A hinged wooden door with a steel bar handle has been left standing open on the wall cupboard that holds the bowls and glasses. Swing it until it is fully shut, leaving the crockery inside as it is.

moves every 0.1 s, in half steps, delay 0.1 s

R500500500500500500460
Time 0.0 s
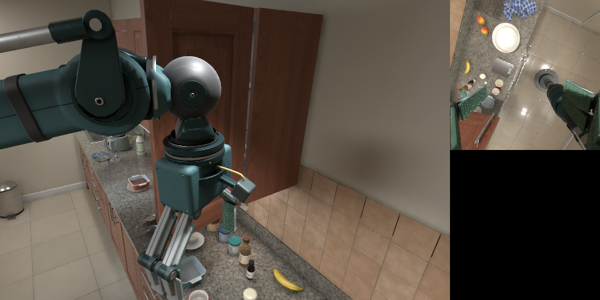C523 R494594345506600501445504416164e334548313

R501496508502500500460
R501488518508500499460
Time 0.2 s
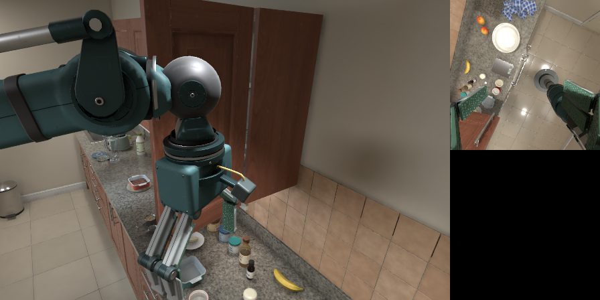C523 R494594345506600501445505416164e334548313

R503476533514500498500
R505466547520500499500
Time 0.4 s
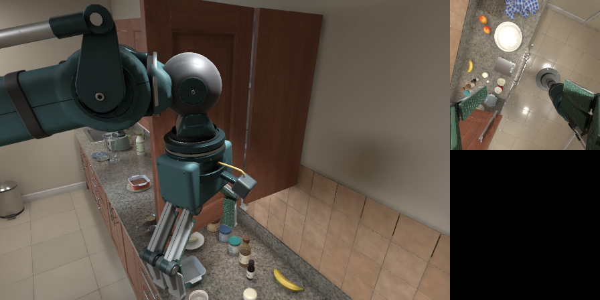C523 R494593347506600505445508417157e334548313

R507458564527498498460
R507450574531498497460
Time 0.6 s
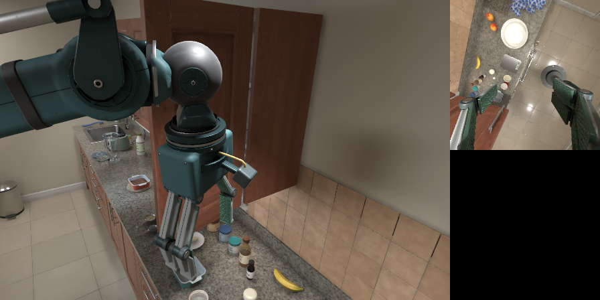C523 R495588353507599512445514417124e335548313

R504444580533498497460
R508444584535498497460
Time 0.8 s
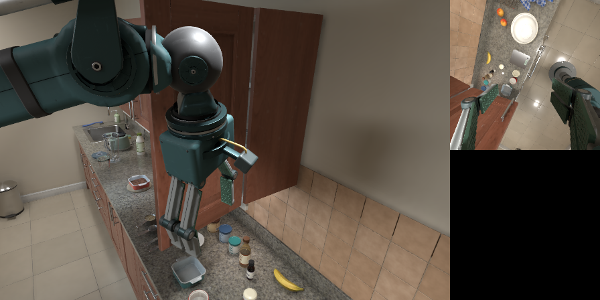C523 R495582362508597523446523419124e336548314

R508442584535500495460
R504442583533500495460
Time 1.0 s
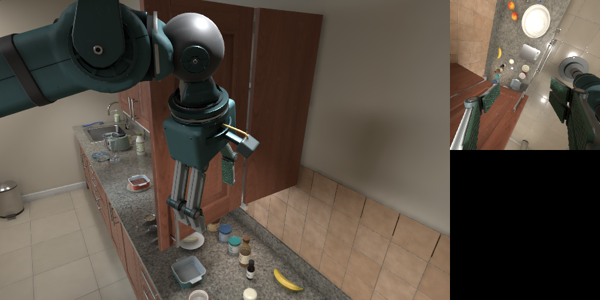C523 R496576371508594534447533422108e338548314

R501442585533498495460
R504442583533498495460
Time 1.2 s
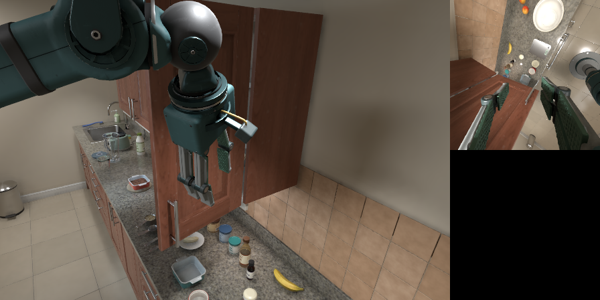C523 R496570380510590543447542426072e339548314

R500442583531498495460
R498442583529500494460
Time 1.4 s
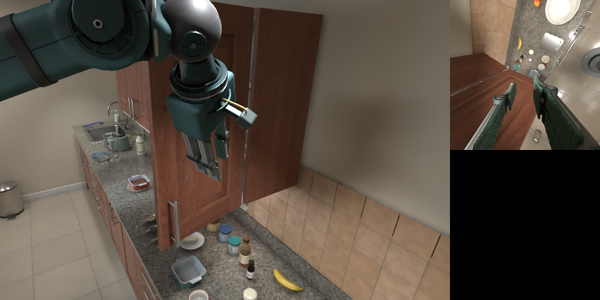C523 R497563390511584552449550430031e339548314

R496442582527500494477
R494442582525498494500
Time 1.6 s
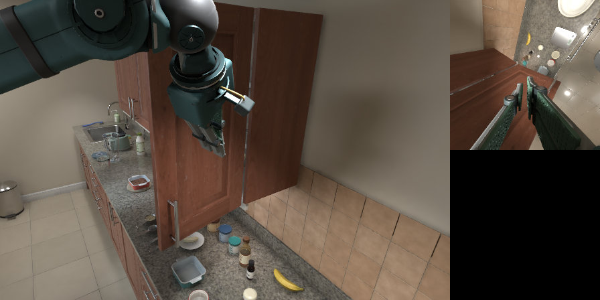C523 R496557399512579560449557435000e340548314

R494442580521500493500
R493446576517500492500
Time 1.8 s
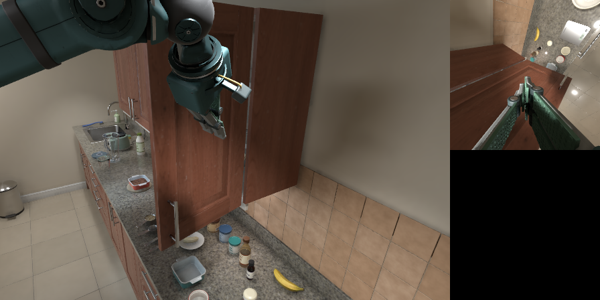C523 R496551408514575565451562439000e341548313

R490454567513500494500
R492462555507502495500
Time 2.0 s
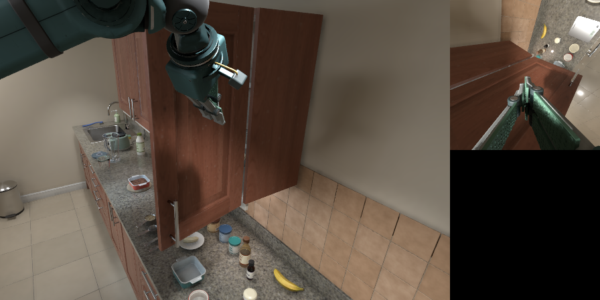C523 R495545416515572568452566441000e342547313

R494472540503500496500
R496482526500500498500
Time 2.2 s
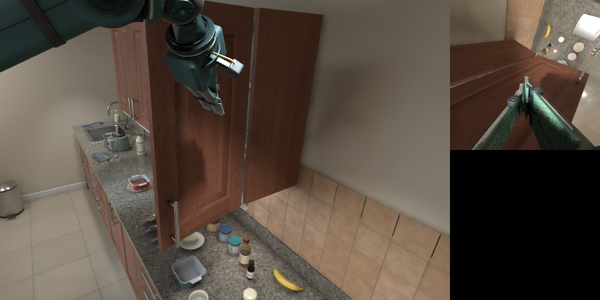C523 R494541421517572568453566442000e344547313

R500490514
hold
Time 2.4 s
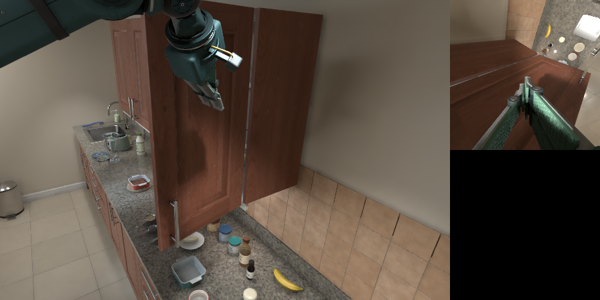C523 R494540424517572567453566441000e346547314

hold
hold
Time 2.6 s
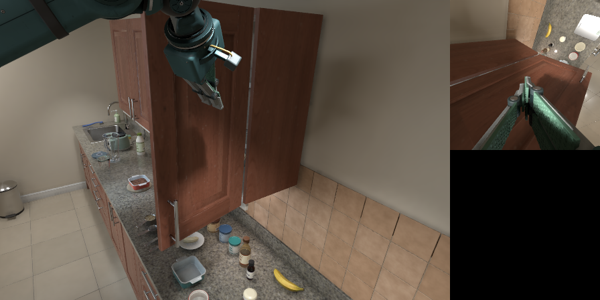C523 R493539424517572568453566442000e346547314

R498500502
R491500509500498498500
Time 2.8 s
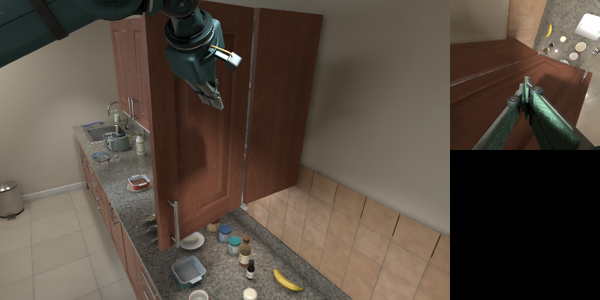C523 R493539424517571568453567442000e346547314

R481500519499496496500
R471500530497496493500
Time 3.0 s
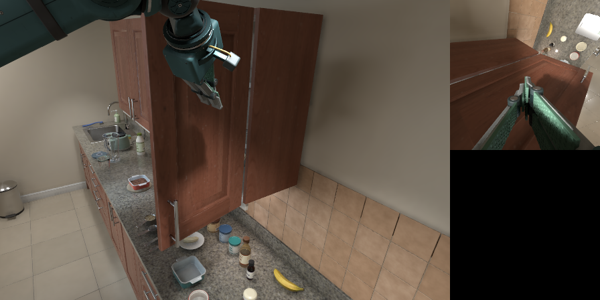C523 R492539425517571568454567441000e345547314

R465500533497494493500
R465500531499494494500
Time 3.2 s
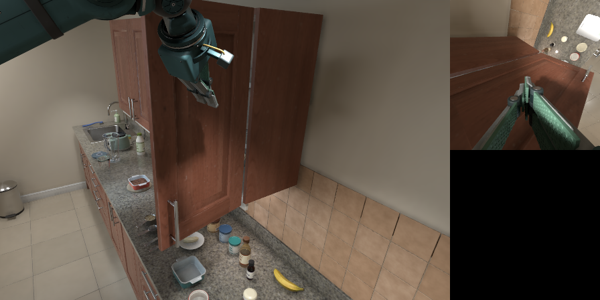C523 R489539429518572567457567440000e344547313

R471500528501494494500
R474500526501494494500
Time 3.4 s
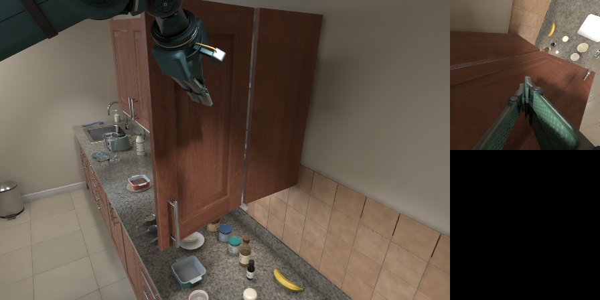C523 R485539432518572567460568438000e343547311

R471500530501494494500
R462498539499494492500
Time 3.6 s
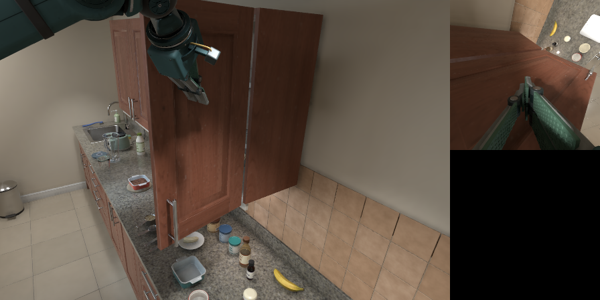C523 R482539435518571568463569438000e342548310

R456498550500492490500
R452500564500488488500
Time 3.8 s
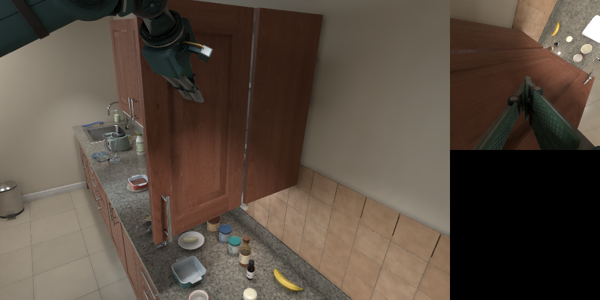C523 R478539440520571567467570436000e340548309

R451500571500486488500
R454500576500486486500
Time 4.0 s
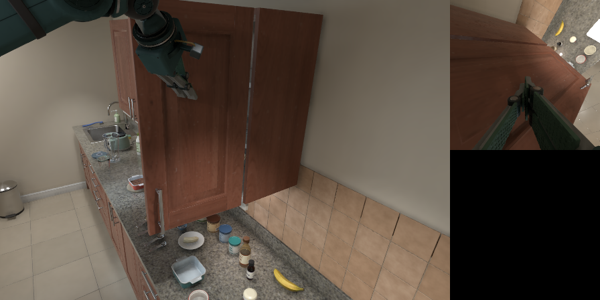C523 R473539447520571568474571434000e340548308

R458500577500486486500
R464502579500484486500
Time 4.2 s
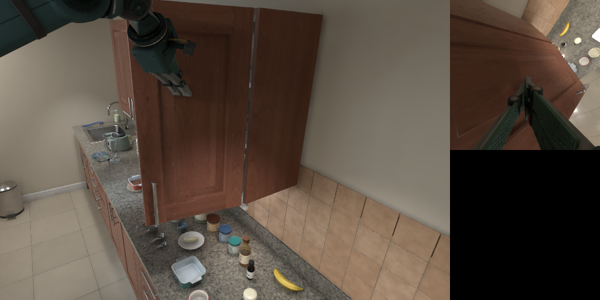C523 R468539456521570568481571432000e341548307

R467504582500484486500
R471504585500486486500
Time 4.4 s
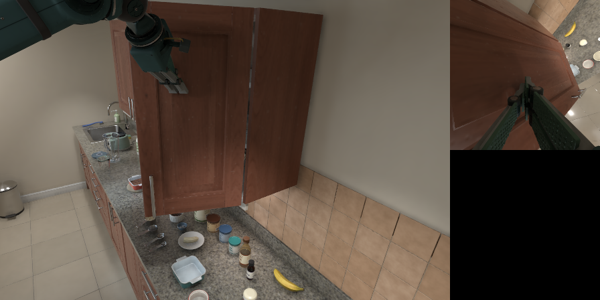C523 R464540465521570569489571431000e343548308

R477502586500488486500
R483502586502488488500
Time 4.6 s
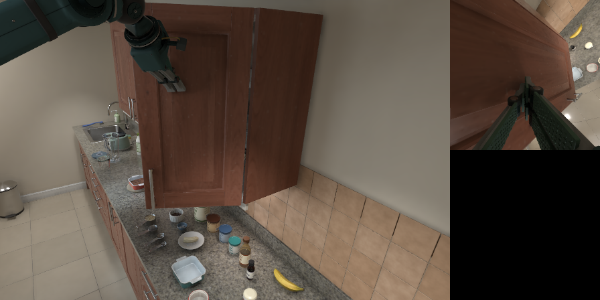C523 R461540474522569569496571430000e346547310

R487502587501488490500
R495502588501490490500
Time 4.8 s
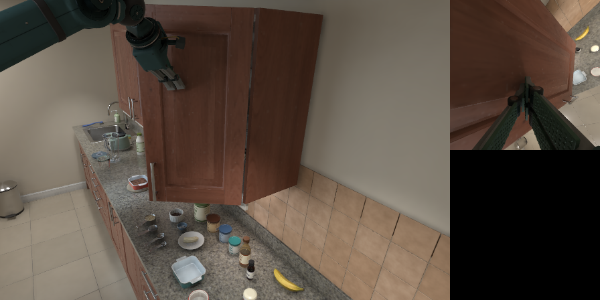C523 R459540484522569569502571429000e350547313

R503504589501490490500
R511504587503492492500
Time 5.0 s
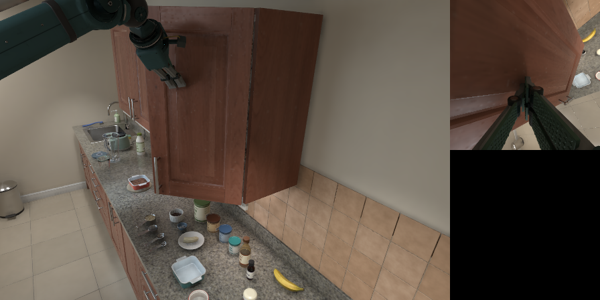C523 R459540493523568570508570429000e354547318

R518502584503494494500
R525502579503496494500
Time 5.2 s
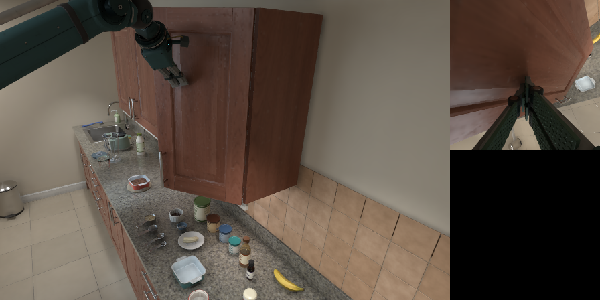C523 R460541503522567570511570429000e358547325

R529500573
R533500564504500499500
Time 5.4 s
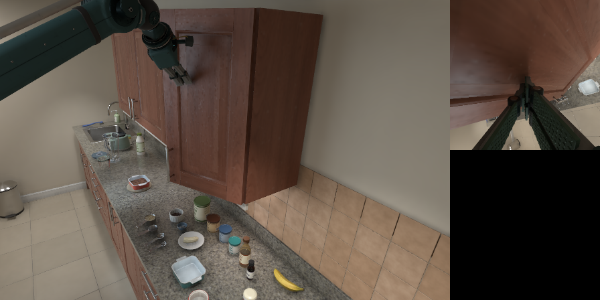C523 R463541511523567571514570429000e363548332

R534500556506500499500
R534498546
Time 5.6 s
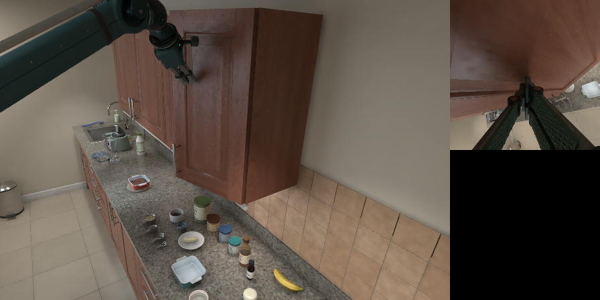C523 R466541518523567571514570430000e367549339

R533498537504502499500
R532500531
